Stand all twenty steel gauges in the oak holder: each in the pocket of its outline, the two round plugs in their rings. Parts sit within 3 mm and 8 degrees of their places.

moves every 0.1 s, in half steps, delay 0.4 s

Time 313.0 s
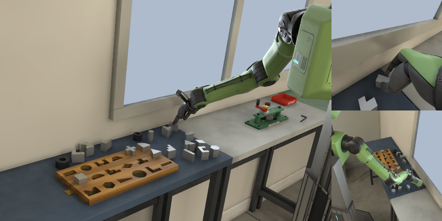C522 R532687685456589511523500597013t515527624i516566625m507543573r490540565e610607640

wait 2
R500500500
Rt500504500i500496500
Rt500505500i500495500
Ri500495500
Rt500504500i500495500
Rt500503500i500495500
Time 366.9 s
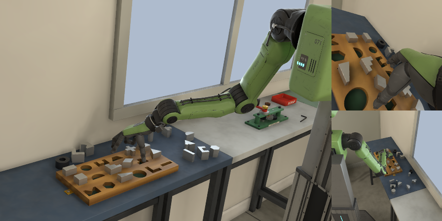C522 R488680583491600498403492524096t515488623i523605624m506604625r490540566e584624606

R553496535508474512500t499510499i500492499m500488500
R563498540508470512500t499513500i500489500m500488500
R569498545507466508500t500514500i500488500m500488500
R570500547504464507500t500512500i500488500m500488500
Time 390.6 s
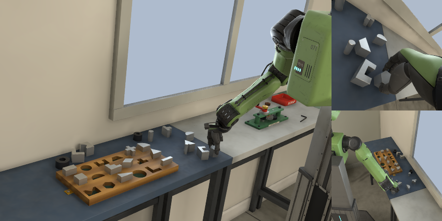C522 R573690634515599505479499598033t515521625i524570626m506570626r490540566e625603639

Ri498484496m499486495r500500497
hold
Rr500500497
hold
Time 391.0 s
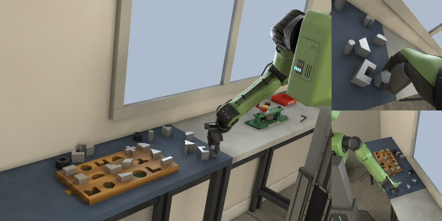C522 R573690634515599504479499598030t515525624i523570625m506571625r490540563e625603638

R500492500
R500476500503500501500r500501498
R501454497506498504500
R502428495511498506500
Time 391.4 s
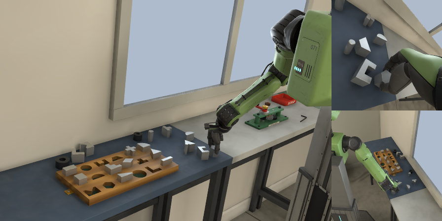C522 R573690634515599504479499598030t515525624i524570626m506571625r490541559e625603638

R489422494511496506500r500501499
R451444491508488503500
R416472488504480500500
R396492488501478497500r500501499
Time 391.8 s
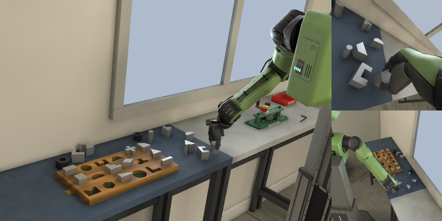C522 R573683634513599508478495597030t515525624i524570626m506571625r490541557e624600641

R390502490499476498500
R392504489499476496500
R394504488499476496500
R392502487497476497500
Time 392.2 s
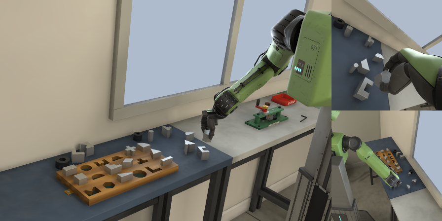C522 R558674632510598515466489594030t515525624i524570626m506571625r490542556e615599644

R392500487497476499500
R392498489497476499500
R394498488499476496500
R400496488499478496500
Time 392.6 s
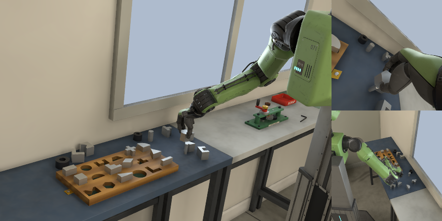C522 R534675630510598515450492586030t515525624i524570626m506571625r490543556e604609637

R414496489497480499500
R434496492498484501500
R459496495500490500500
R482496498
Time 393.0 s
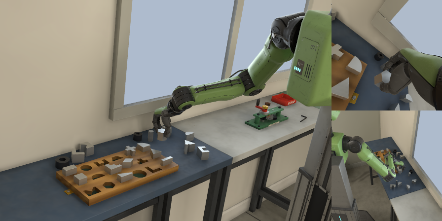C522 R512675627511598515436495577030t515525624i524570626m506571625r490543556e592616628

hold
hold
hold
hold
